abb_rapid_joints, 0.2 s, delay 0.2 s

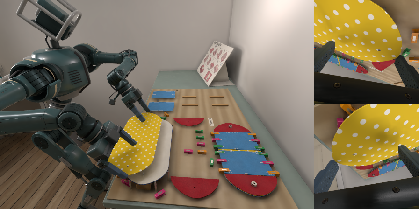R joints 117 88 -120 106 -92 50 22, 488 -434 99, 58 16 -80, 0 98 19, 110. L joints 90 -8 -92 83 -126 80 99, 490 -164 99, 57 -15 -81, -1 98 -19, 110. Torso joints 327. Base. Camera 662 -832 494, -15 88 -45, 99 14 -7
T_ROB_R: MoveAbsJ [117.0,88.5,-120.3,106.4,-92.1,50.0,22.1], vmax, fine, tool0;
T_ROB_R: g_MoveTo 110.0;
T_ROB_L: MoveAbsJ [89.6,-7.8,-92.3,82.9,-125.9,79.9,98.9], vmax, fine, tool0;
T_ROB_L: g_MoveTo 110.0;
Set_torso [326.6];
Set_base [0.0,0.0,0.0];

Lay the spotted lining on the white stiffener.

T_ROB_R: MoveAbsJ [116.5,87.2,-120.3,105.2,-90.6,49.2,21.5], vmax, fine, tool0;
T_ROB_L: MoveAbsJ [89.2,-8.1,-92.1,81.6,-126.1,78.3,98.0], vmax, fine, tool0;
